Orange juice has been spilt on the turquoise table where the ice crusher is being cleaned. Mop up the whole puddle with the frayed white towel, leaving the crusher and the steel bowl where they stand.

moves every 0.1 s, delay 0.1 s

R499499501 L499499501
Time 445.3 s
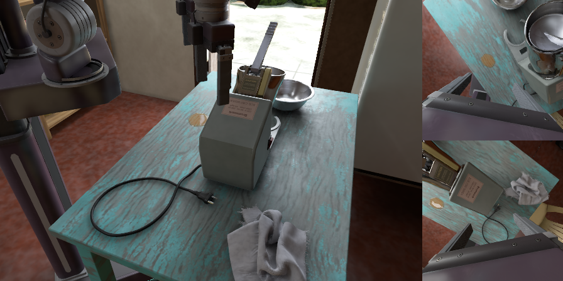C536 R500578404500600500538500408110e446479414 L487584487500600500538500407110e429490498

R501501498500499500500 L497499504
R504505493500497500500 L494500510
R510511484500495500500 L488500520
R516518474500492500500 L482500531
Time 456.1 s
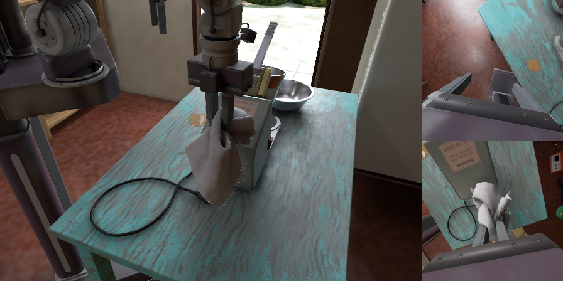C536 R503590383501600499587499450018e456486403 L450586551500600500538500407110e408480522

R474489549
R475493550
R477497550
R478499551
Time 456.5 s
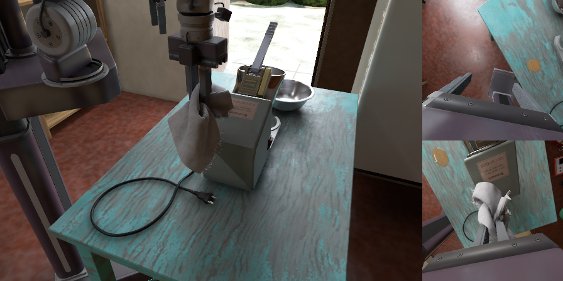C536 R492586404501600499587499450018e445479413 L450586551500600500538500407110e408480521

R480501552
R482504553
R485507553
R489510553
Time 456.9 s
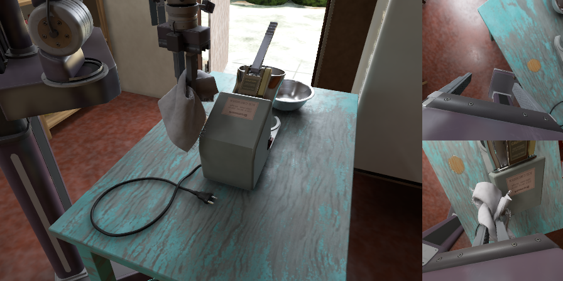C536 R484588425501600498587499450018e438476420 L450586551500600500538500407110e408480521

R492513553
R496516553
R500519553
R503521552
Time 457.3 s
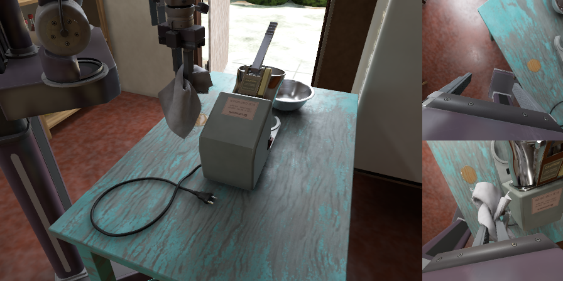C536 R482594447500600498587499450018e442478428 L450586551500600500538500407110e408480521

R505522551
R506523550
R507524550
R507524549
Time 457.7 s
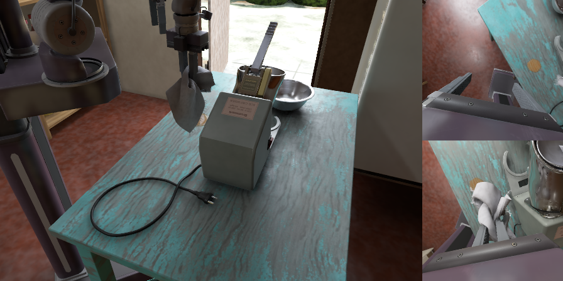C536 R484603468500600499587500450018e451485442 L450586551500600500538500407110e408480521

R506527546
R505530542
R505534535
R504536528
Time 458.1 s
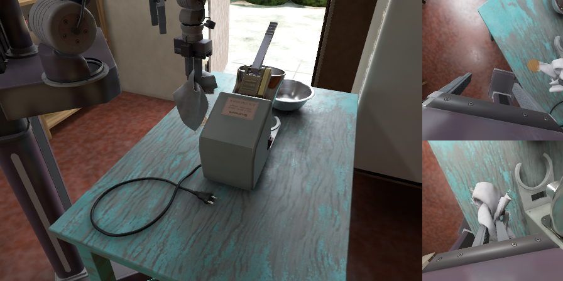C536 R486615487500600499587500450018e457497456 L450586551500600500538500407110e408480521

R503538521
R502539515
R501539510
R500538506
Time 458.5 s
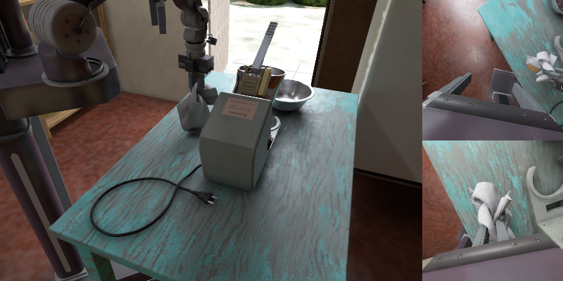C536 R487632495500600499587500450018e462511466 L450586551500600500538500407110e408480521

R500537504
R500535503
R500527502
R500517501
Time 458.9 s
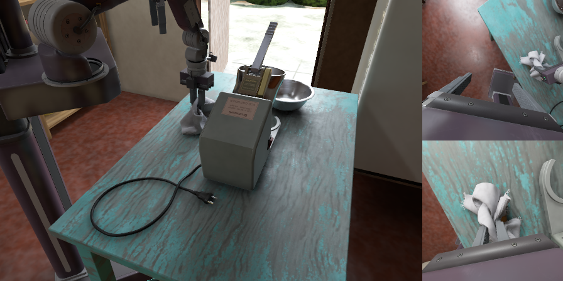C536 R488647497500600499587500450018e465524471 L450586551500600500538500407110e408480521

R499508500
hold
R499502499
hold
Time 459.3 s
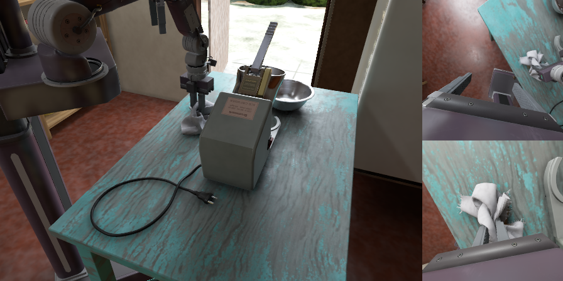C536 R488650498500600500587500450018e466527472 L450586551500600500538500407110e408480521

hold
R496502498
R491501498
R490501489
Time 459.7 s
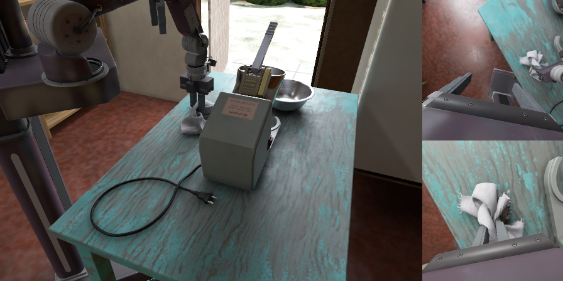C536 R487650498501600500587499450018e466527472 L450586551500600500538500407110e408480522

R494502475
R505501471
R521501479
R529502496
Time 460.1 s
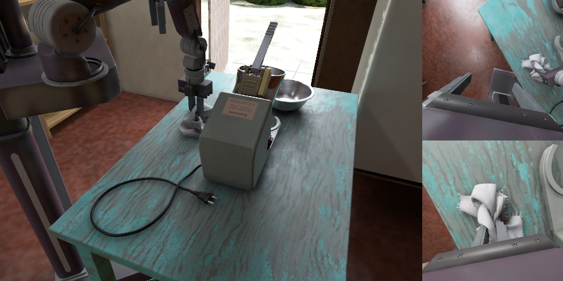C536 R488650490500600501587500450018e467524469 L450586551500600500538500407110e408480522

R527501516
R517501530
R504501538
R489501536
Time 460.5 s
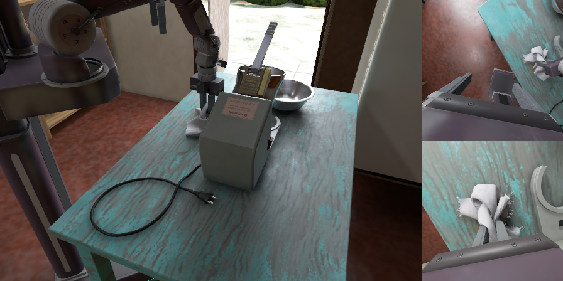C536 R496650497500600499587500450018e470530469 L450586551500600500538500407110e408480521

R476501529
R468501514 L499499499
R464501497
R468501480
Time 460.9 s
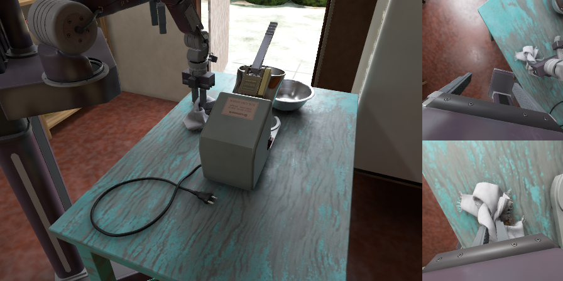C536 R487650507501600500587499450018e464532475 L450586551500600500538500407110e408480521

R477501468
R489501461
R502501459
R515501464
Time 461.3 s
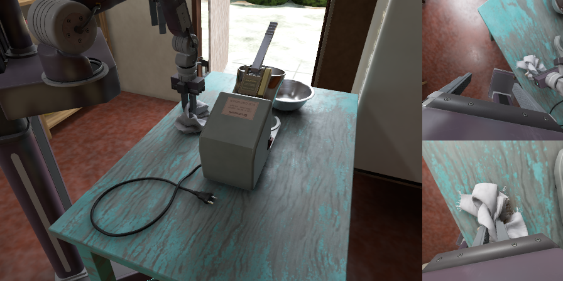C536 R480650495501600501587500451018e463525474 L450586551500600500538500407110e408480521

R526501474
R532502490
R533501507
R527501523
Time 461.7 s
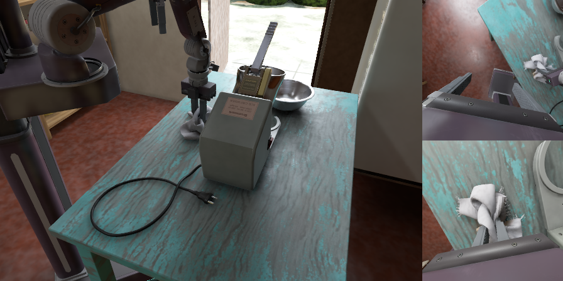C536 R491650488499600500587501450018e470525467 L450586551500600500538500407110e408480521

R517501533
R504501537
R491501537
R479501529
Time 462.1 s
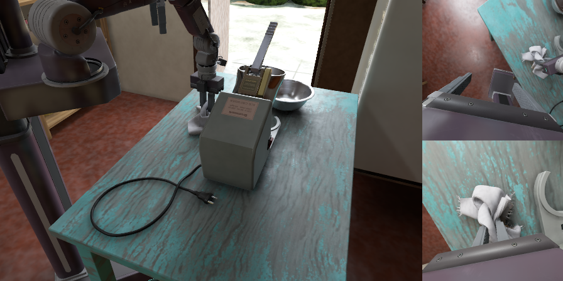C536 R496650501500600499587500450018e469532470 L451586551500600500538500407110e408480521

R468501517
R464501500
R467501482
R475501469499500502500
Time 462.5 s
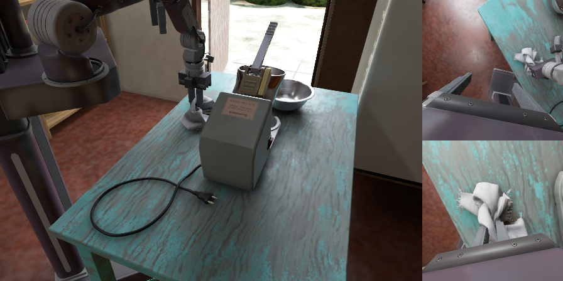C536 R484650506501600500587499450018e462530476 L450586551500600500538500407110e408480521

R483501460498500503500
R488501456496500505500
R491500455495500506500
R491500456495500506500
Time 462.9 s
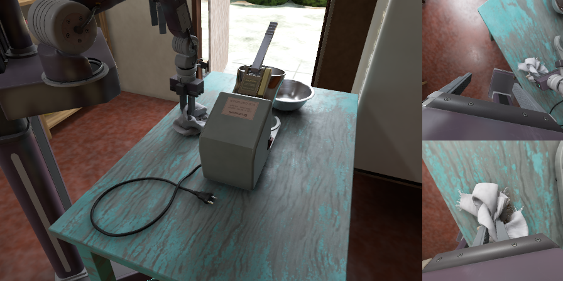C536 R478650491497600498587502451018e463524473 L450586551500600500538500407110e408480522

R491500456495500506500 L499499499
R491499456494500506500
R492498456494500505500
R493498462495500505500
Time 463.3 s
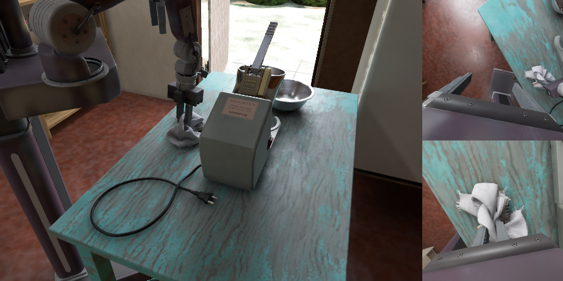C536 R475649474490599492587505450018e469521467 L450586551500600500538500407110e408480521

R494498472497500504500
R496498482498500502500
hold
R498500497499500501500 L499499499
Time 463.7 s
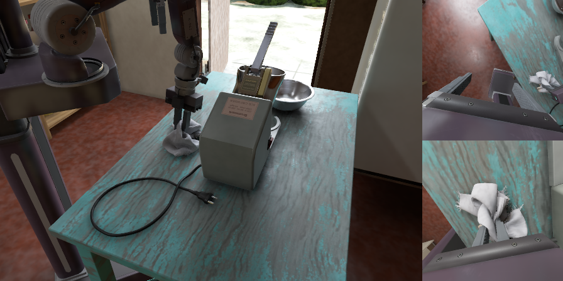C536 R474649463486598488587506450018e472520462 L450586551500600500538500407110e408480521

hold
hold
hold
hold
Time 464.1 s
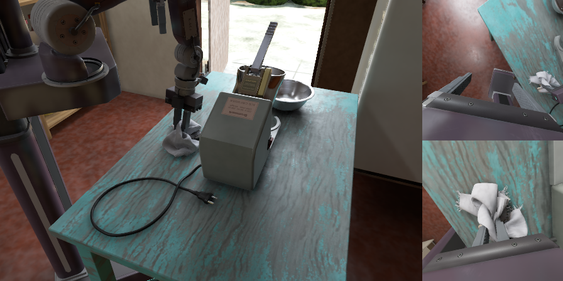C536 R474649463485598488586507450018e472520462 L450586551500600500538500407110e408480521

R499498499500500500527
R499496499500500500540
R500494499500500500540
R500492500500500500531
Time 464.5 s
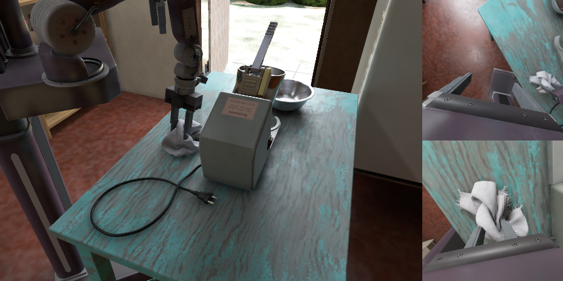C536 R473648463486598487586506450054e472519462 L450586551500600500538500407110e408480521

R500488501
R500482501
R502472502
R503464504
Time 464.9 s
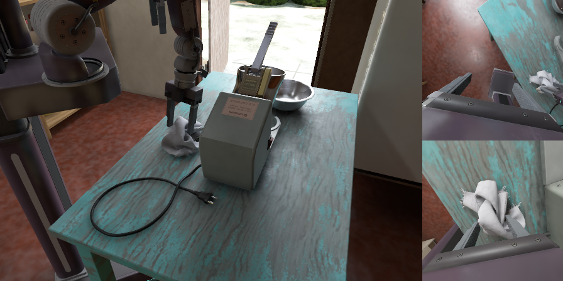C536 R474642464486598487586506450070e470515461 L450586551500600500538500407110e408480521

R503458504
R502456504
R502460504
R502466503
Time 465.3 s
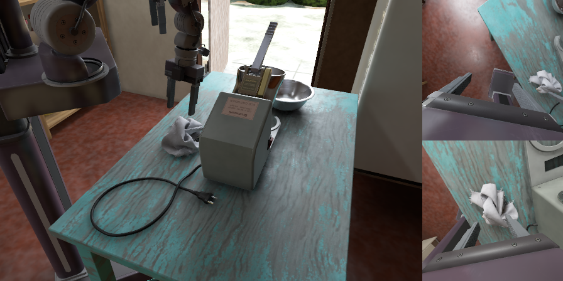C536 R475624466486598488587506450070e464502456 L450586551500600500538500407110e408480521

R502476502
R501485501
R500493500
hold
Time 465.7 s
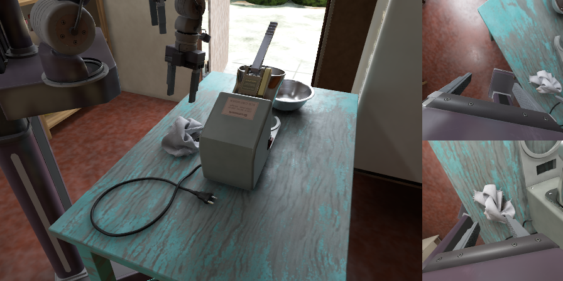C536 R476615467486598488587506450070e459495452 L450586551500600500538500407110e408480521

hold
hold
hold
hold
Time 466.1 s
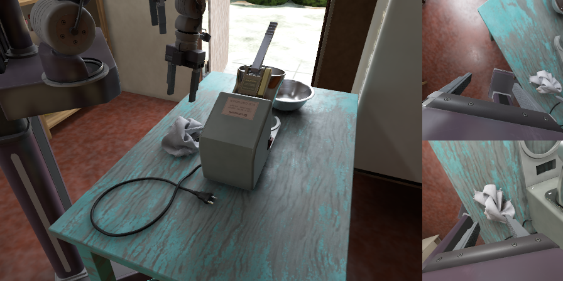C536 R476615467486598487586506450070e459495452 L450586551500600500538500407110e408480521

R500500498
hold
hold
hold
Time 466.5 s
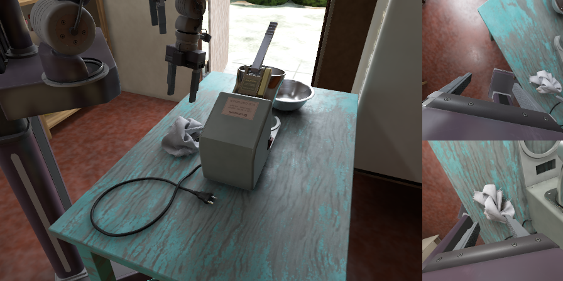C536 R476615467485598487586506450070e459495452 L450586551500600500538500407110e408480521

hold
hold
hold
hold
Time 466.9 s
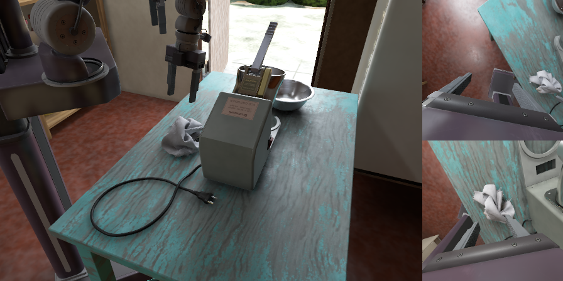C536 R476615467485598487586506450070e459495452 L450586551500600500538500407110e408480521

hold
hold
hold
hold
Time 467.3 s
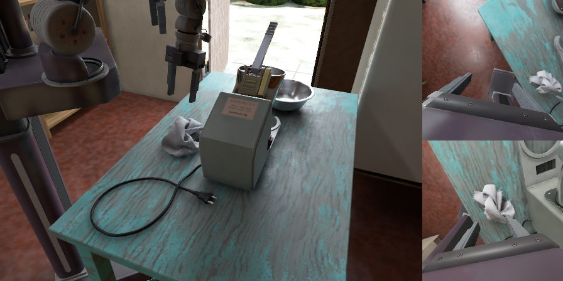C536 R476615467485598487586506450070e459495452 L450586551500600500538500407110e408480521

hold
hold
hold
hold
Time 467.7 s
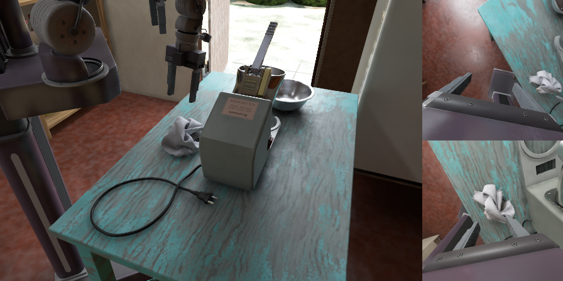C536 R476615467485598487586506450070e459495452 L450586551500600500538500407110e408480521

done
